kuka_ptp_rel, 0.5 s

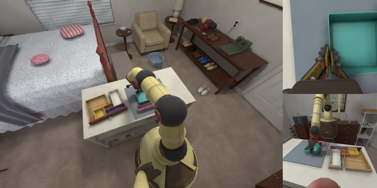R joints 0 29 66 44 -27 44 114, 668 -83 66, 0 -31 -95, -100 7 -2, 3. Torso joints 402. Camera 45 163 1025, 50 -22 -84, -39 -92 0

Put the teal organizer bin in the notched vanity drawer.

PTP_REL {A1 -2.96, A2 -10.65, A3 -1.20, A4 6.43, A5 1.66, A6 4.20, A7 -5.57}
GRIP(0.0)
